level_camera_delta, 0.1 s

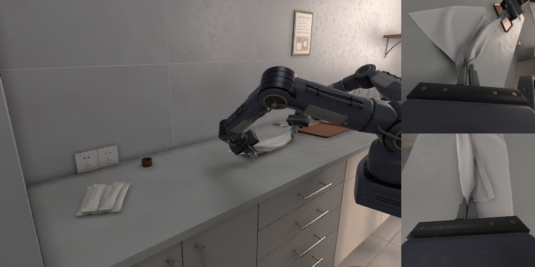R 471 396 1333, -50 68 -54, -68 8 73, 3. L 220 382 1073, 56 57 60, 79 -58 -19, 4. Base. Camera 430, -1 27 96, 100 3 0

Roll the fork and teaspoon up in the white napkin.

R499491503475525485497 L499501500499499499496 B500500500
